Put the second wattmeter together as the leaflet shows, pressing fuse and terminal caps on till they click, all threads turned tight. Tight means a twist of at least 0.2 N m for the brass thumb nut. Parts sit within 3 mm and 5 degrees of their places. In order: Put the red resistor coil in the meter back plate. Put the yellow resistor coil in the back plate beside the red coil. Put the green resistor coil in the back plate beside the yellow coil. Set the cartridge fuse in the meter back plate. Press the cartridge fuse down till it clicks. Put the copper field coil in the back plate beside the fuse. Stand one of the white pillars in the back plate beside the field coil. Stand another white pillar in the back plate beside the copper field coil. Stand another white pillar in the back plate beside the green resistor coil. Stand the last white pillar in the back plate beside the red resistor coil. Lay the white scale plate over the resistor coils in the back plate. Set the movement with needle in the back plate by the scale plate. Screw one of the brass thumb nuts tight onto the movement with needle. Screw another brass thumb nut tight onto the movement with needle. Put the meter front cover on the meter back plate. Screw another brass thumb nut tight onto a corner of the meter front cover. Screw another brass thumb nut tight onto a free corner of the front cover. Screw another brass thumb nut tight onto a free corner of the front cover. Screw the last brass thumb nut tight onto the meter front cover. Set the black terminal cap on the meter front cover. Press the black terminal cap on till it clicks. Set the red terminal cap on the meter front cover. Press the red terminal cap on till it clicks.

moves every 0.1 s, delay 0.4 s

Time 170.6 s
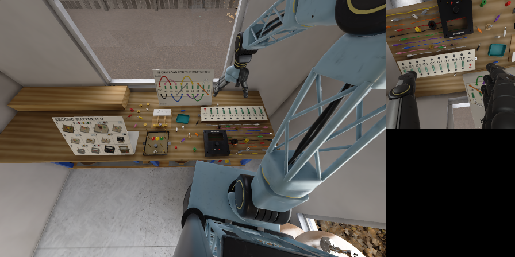C559 R555638398500600500402500521152t500408676i530590678m500590678r470590678e558503303

hold
B500500501
B500500505
B500500510
B500500516
B500500521
R499500500 B500500526
B500500531
B500500536
B500500540
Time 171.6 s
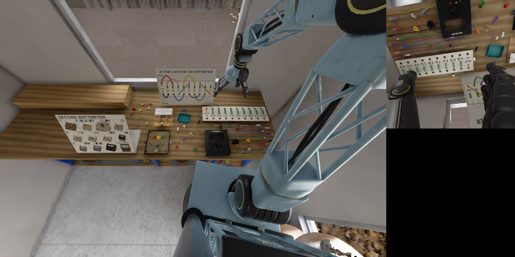C559 R555638398500600500402500521152t500408676i530590678m500590678r470590678e557503303

B500500545
B500500549
B500500554
R499500500 B500500558
B500500562
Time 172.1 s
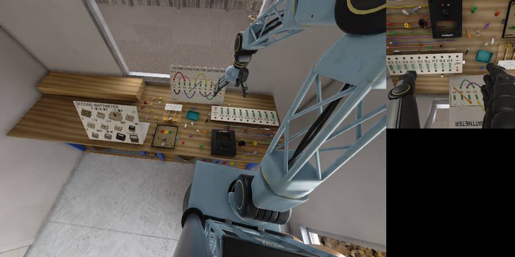C559 R555639398500600500402500521152t500408676i530590678m500590678r470590678e557503303

B500500565
B500500568
B500500571
B500500574
B500500577
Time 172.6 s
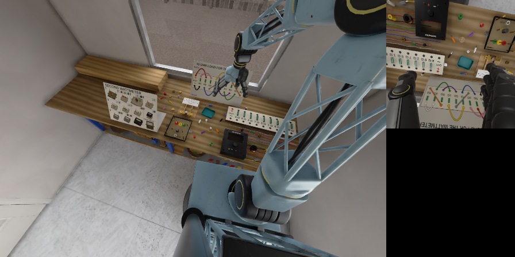C559 R555639398500600500402500521152t500408676i530590678m500590678r470590678e558503303

B500500579
B500500581
B500500583
B500500584
B500500585
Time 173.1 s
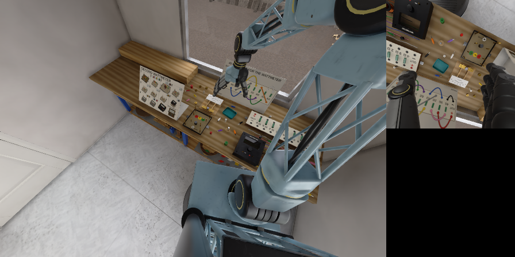C559 R555639398500600500402500521152t500408676i530590678m500590678r470590678e556503304

B500500585
B500500586
R499500499 B500500586
B500500586
B500500585
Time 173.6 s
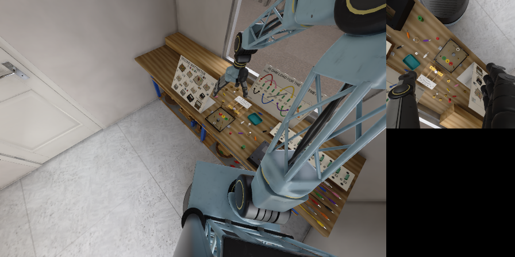C559 R555639398500600500402500521152t500408676i530590678m500590678r470590678e556503304

R501499500 B500500584
B500500583
B500500582
B500500580
B500500578
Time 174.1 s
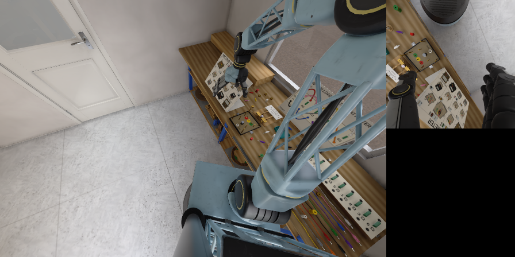C559 R554639398500600500402500521152t500408676i530590678m500590678r470590678e556503303

B500500575
B500500572
B500500569
B500500566
B500500563
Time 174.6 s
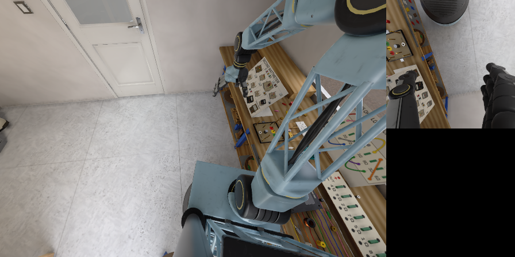C559 R555638398500600500402500521152t500408676i530590678m500590678r470590678e556503303

B500500559
R501500500 B500500555
B500500551
B500500546
B500500542
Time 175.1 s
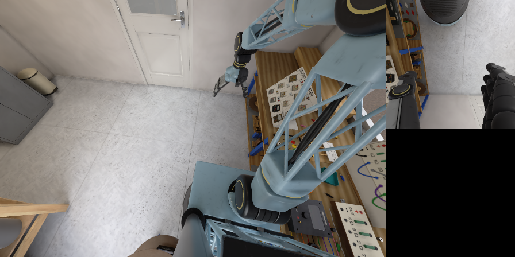C559 R555638398500600500402500521152t500408676i530590678m500590678r470590678e557503303

B500500537
B500500532
R501500500 B500500527
B500500522
B500500517
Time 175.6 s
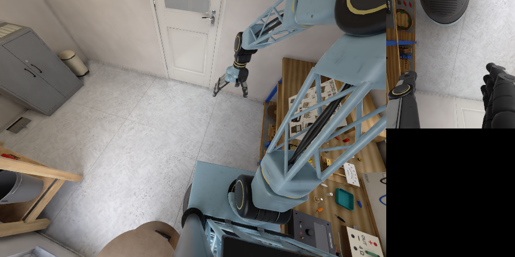C559 R555638398500600500402500521152t500408676i530590678m500590678r470590678e558503303

R501500500 B500500512
B500500507
B503500502
B511500500
B524500500
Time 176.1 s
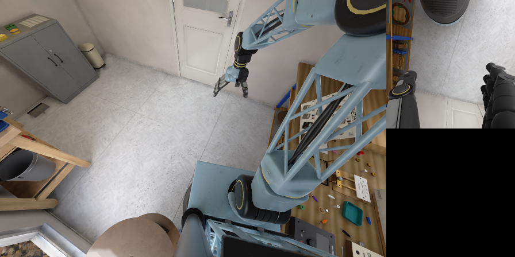C559 R555638398500600500402500521152t500408676i530590678m500590678r470590678e558503303

B538500500
B549500500
B558500500
B563500500
B565500500
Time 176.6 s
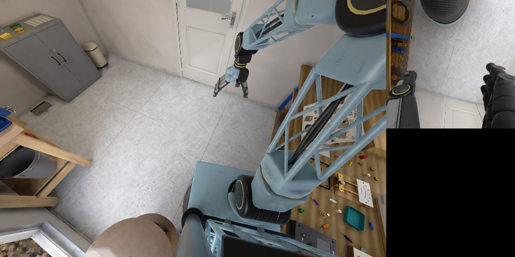C559 R555638398500600500402500521152t500408676i530590678m500590678r470590678e559503306

B564500500
B560500500
B552500500
B541500500
B528500500
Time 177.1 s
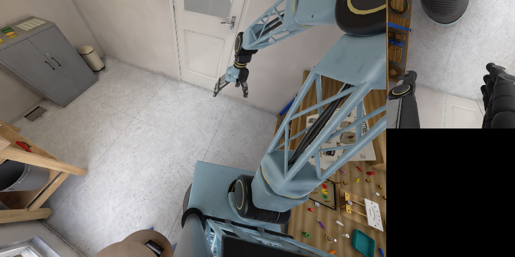C560 R555639398500600500402500521152t500408676i530590678m500590678r470590678e559503306

R500499498 B514500500
B504500498
B500500494
B500500488
B500500481
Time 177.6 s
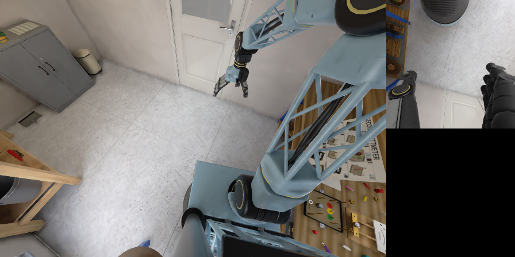C560 R555639398500600500402500521152t500408676i530590678m500590678r470590678e558503303

B500500474
R501499499 B500500468
B500500463
R501500500 B499500457
R501500500 B499500452
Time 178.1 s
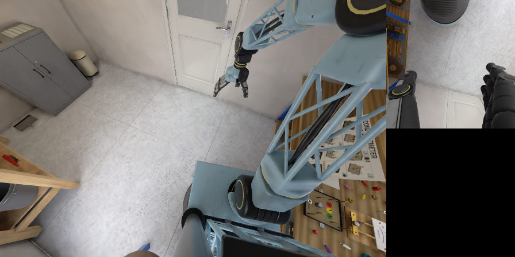C559 R555639398500600500402500521152t500408676i530590678m500590678r470590678e558503303

B500500447
B501500442
B500500437
B500500433
B500500430
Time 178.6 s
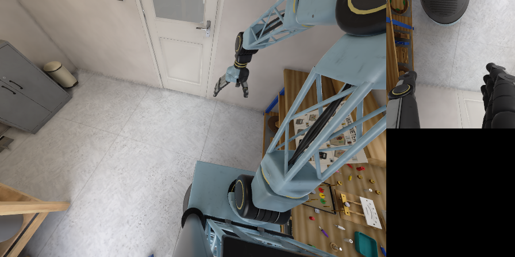C559 R556638398500600500402500521152t500408676i530590678m500590678r470590678e559503303

R501500500 B500500426
B500500423
B500500421
B500500419
B500500417
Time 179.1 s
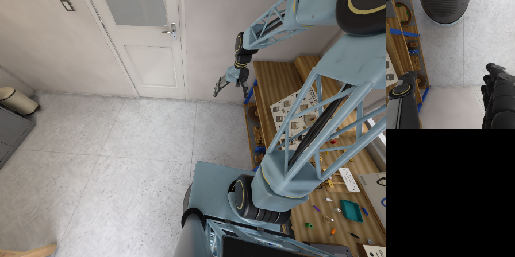C559 R556638398500600500402500521152t500408676i530590678m500590678r470590678e560503303

B500500416
B500500416
B500500415
B500500415
B500500416
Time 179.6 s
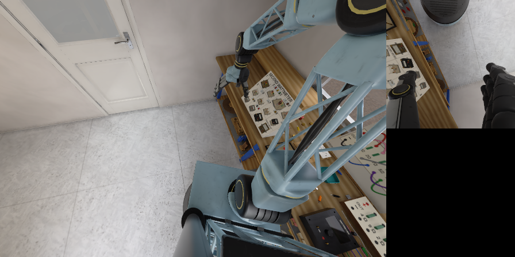C559 R556638398500600500402500521152t500408676i530590678m500590678r470590678e560503303

B500500418
B500500420
B500500422
B500500424
B500500427
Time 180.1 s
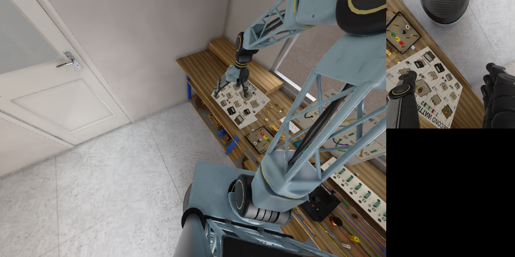C559 R556639398500600500402500521152t500408676i530590678m500590678r470590678e560503303

B500500431
B500500435
B500500439
B500500443
B500500448
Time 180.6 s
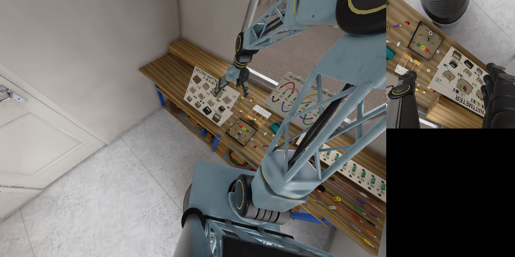C559 R556639398500600500402500521152t500408676i530590678m500590678r470590678e560503303

R499500500 B500500453
B500500459
B500500464
B500500470
B500500476
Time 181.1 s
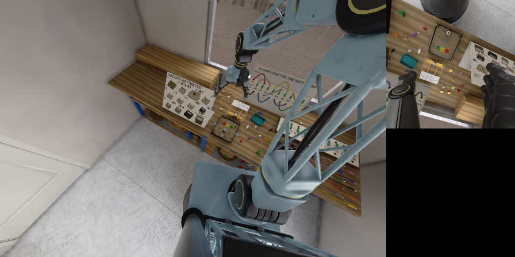C559 R556639398500600500402500521152t500408676i530590678m500590678r470590678e559503303

R499500500 B500500483
R498500500 B500500489
hold
hold
hold
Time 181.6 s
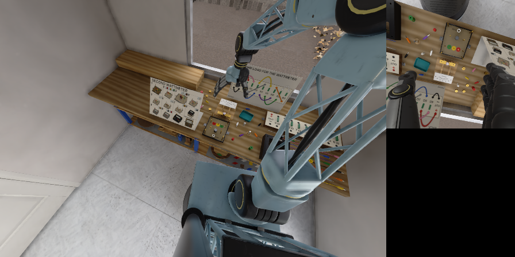C559 R555639398500600500402500521152t500408676i530590678m500590678r470590678e558503303

Ri500502499r500502499
Ri500510495r500510495
Ri500520490r500520490
Ri500523487r500523487
Ri500524484r500524484
hold
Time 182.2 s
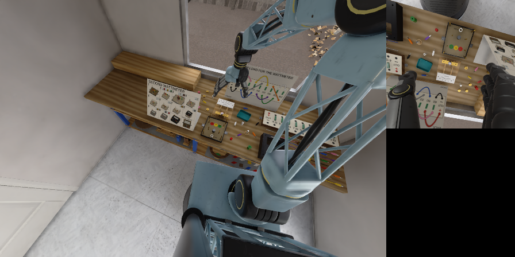C559 R555639398500600500402500521152t500408676i530591678m500590678r470591678e558503303

Ri500510492r500510492
R501500500
hold
R500502503t500503500m500497500
R499506509500499500500t500507500m500494500
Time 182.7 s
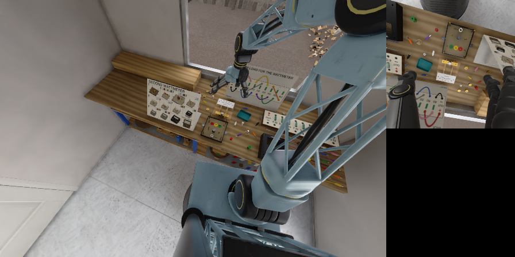C559 R555639398500600500402500521152t500407676i530622659m500590678r470622659e558503303

R499511515500498500500t500509500m500491500
R499512518500498501500t500510500m500490500
R499511518500498501500t500510499m500490499
R499511517t500508499m500490499
R498512517501498500500t500507500m500490500
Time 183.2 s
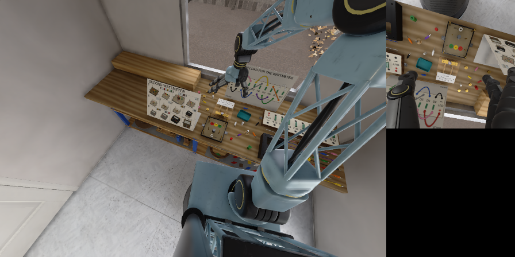C559 R555640400500600500402500520150t500412676i530624657m500585679r470624657e559505307

R498512517501498500500t500506500m500489500
R498511517501498500500t500507500m500489500
R499511517500498500500t500507500m500488500
R499512517500498500500t500508500m500489500
R498512517500498501500t500508500m500489500
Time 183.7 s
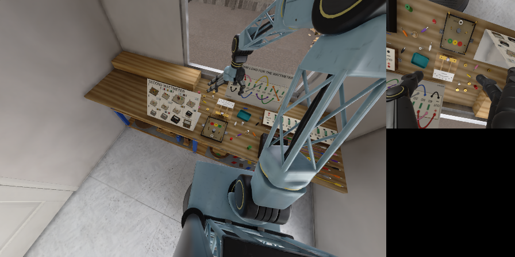C559 R554647410499600500401499516118t500426676i530624657m500567678r470624657e560510317

R498512517501498501500t500509500m500489500
R499511517501498500500t500509499m500488500
R499511517501498500500t500509499m500488500
R498512517500498500500t500509500m500488500
R498512517500498500500t500509500m500488500
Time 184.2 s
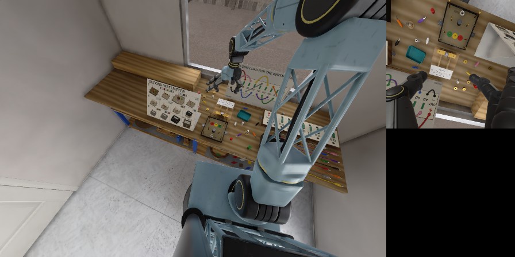C559 R554653419499600500401499512091t500436676i530624657m500550678r470624657e561516327

R497512517500498500500t500510500m500489500
R496511516501498501500t500511500m500495500
R496512516501498501500t500512500m500496500
R496512516t500512500
R495512517500498500500t500512500
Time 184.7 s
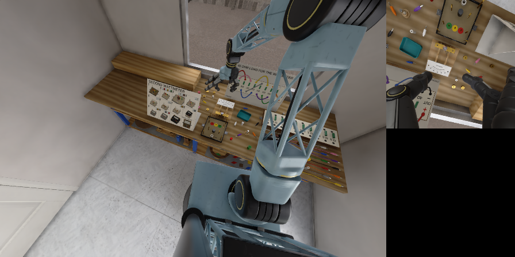C559 R553659427499600499400499509064t500447676i530624657m500534678r470624657e561522336

R494512516500498500500t500502500m500497500
R494512515501498500500t500509498i500496503m500484495r500496503
R494512515501498501500t500502500i500501499m500500501r500501499
R494512515501498501500t500505500m500504501
R493513515500498500500t500503501m500508502
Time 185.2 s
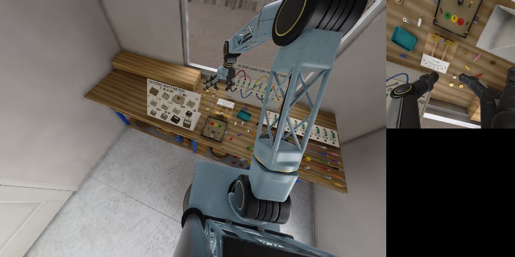C559 R551665436498600499400498506043t500463676i530624657m500529678r470624657e562530344

R492512515500498500500i500501499r500501499
R491512514500497500500
R492512514
R491513513501498501500
R490512514501498501500
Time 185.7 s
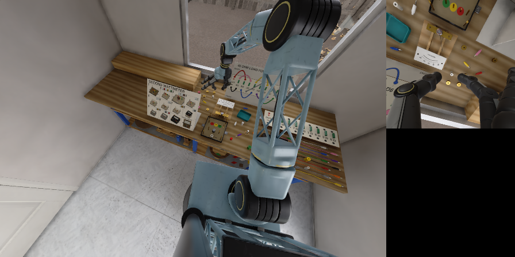C559 R547671444498600499400498502036t500468676i530625657m500528678r470625657e561537351

R490512513501498500500
R489512513500498500500
R488512512500498500500
R489512512500498501500
R488512512501498501500
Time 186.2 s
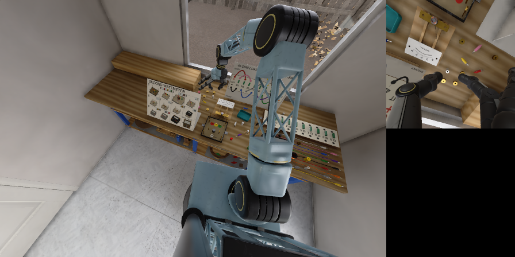C559 R542678452497600500400497498036t500469676i530625657m500528678r470625657e559545358

R488512512501498500500
R487512511500498500500
R487512510500498500500
R487512510501498500500
R486511510501498501500
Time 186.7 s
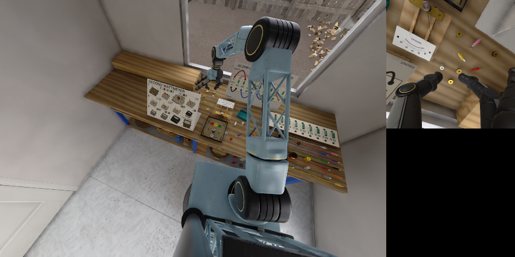C559 R536685459496600499400496494036t500469676i530625657m500528678r470625657e556553363

R486511511500498501500
R486512510500498500500
R485512510500498500500
R485511510
R487511510501498501500
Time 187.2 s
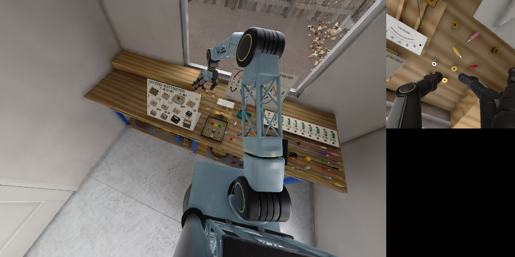C559 R529691464496600499401496491036t500469676i530625657m500528678r470625657e553562368

R487512510
R486511510501498500500
R486512510500498500500
R486512510500498500500
R487511510500498501500
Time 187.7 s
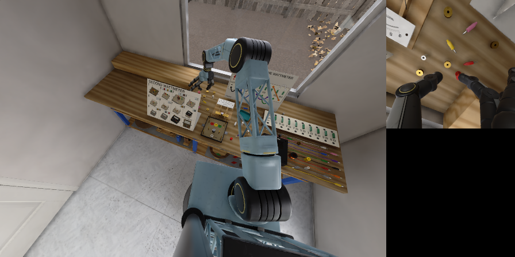C559 R522696469495600499401495487036t500469676i530625657m500528678r470625657e549571372

R487510510
R489510508500498500500
R492507506
R496503503
hold
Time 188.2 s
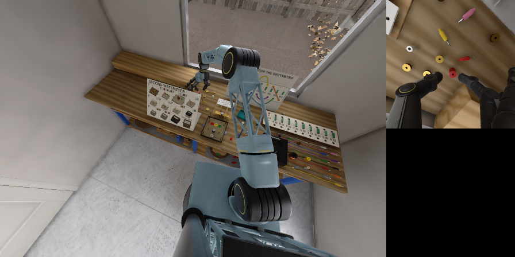C559 R515702475495600499401495484036t500469676i530625657m500528678r470625657e544582376

hold
hold
hold
R502505500
R503511500
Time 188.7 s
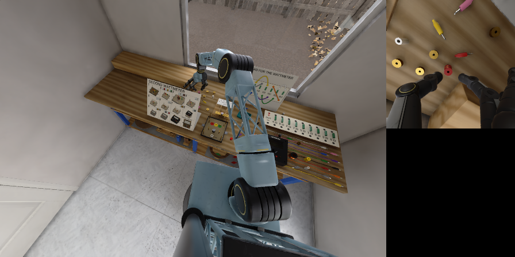C559 R512705477495600499402495483036t500469676i530625657m500528678r470625657e542585377

R503515500
R502515500501500501500
R501514500
R501512500
R500507500
